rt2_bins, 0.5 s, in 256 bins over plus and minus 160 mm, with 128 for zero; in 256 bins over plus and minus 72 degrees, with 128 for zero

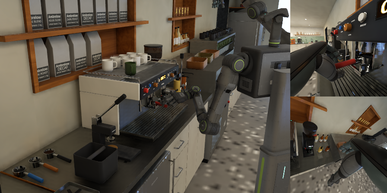R 699 8 882, 0 0 -100, 100 0 0, 114, tips 18 -13 147, 25 124 148, 5 125 149, -15 125 145, -33 123 122. L 396 579 214, 26 71 -65, 55 -66 -51, 37, tips 18 -28 148, 28 -83 149, 7 -83 149, -11 -48 72, -26 -47 65. Camera -1355 1319 892, 90 -31 -31, -32 -95 0

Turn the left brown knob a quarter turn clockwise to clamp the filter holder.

0 128 128 128 128 128 128 0 128 128 128 128 128 128 128 128 128 128 128 128 128 128 128 130 123 149 134 121 123 159 128 129 128 128 126 128 128 126 128 128 127 130 128 127 130
